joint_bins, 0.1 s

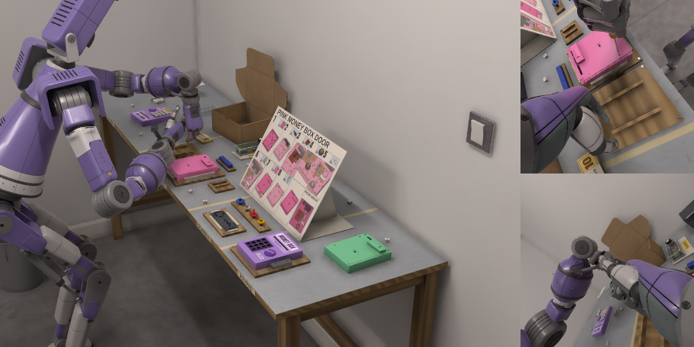R joints 36 40 -32 121 111 -18 16, 421 10 168, -13 99 4, 99 13 8, 0, tips 66 95 80, 23 44 59, 5 42 50, -12 41 47. L joints 95 19 -62 81 63 -101 -32, 530 81 68, -5 57 -82, -8 82 57, 18, tips 15 -24 124, 15 -70 125, 7 -43 74, -10 -40 66. Torso joints 375. Base. Camera -324 -2287 1122, 40 81 -44, 90 -44 0

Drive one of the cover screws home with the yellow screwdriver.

130 125 131 122 137 111 121 0 128 128 128 128 128 128 128 128 128 128 128 128 128 128 128 128 128 128 128 48 128 128 128 128 128 128 128 128 128 128 128 128 128 128 128 128
